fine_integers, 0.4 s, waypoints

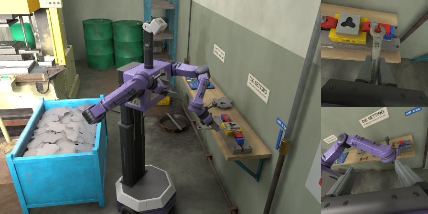R 357 -240 415, 36 82 -44, 80 -51 -31, 94. L 574 -31 125, 56 38 -74, 56 -83 0, 19. Base. Camera 1019 -1416 1018, -46 75 -47, 85 53 1
35697,-24032,41467,-20074,-8584,-9921,9400,57366,-3147,12549,-26271,-8125,-10165,1938,0,0,0

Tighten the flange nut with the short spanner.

35690,-24070,41462,-20067,-8586,-9925,9400,57792,-2819,11626,-26255,-8046,-10071,35,-9,0,1
